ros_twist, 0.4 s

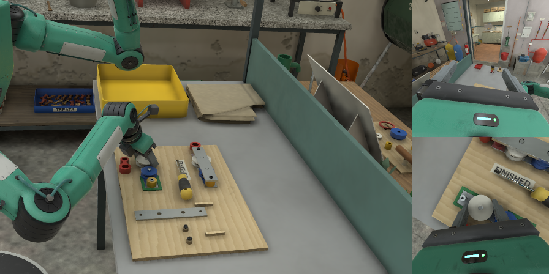R 545 128 871, 29 44 -85, 85 -53 1, 56. L 522 144 1378, 68 -73 -7, -73 -65 -22, 110. Camera 788 -1147 1665, -5 88 -48, 99 12 11

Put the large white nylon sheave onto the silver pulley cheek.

right_twist: {linear: {x: 0.002, y: -0.001, z: 0.001}, angular: {x: 0.00, y: 0.00, z: 0.00}}
right_gripper: {position: 0.067}
left_twist: {linear: {x: 0.000, y: 0.000, z: 0.000}, angular: {x: 0.00, y: 0.00, z: 0.00}}
left_gripper: {position: 0.110}
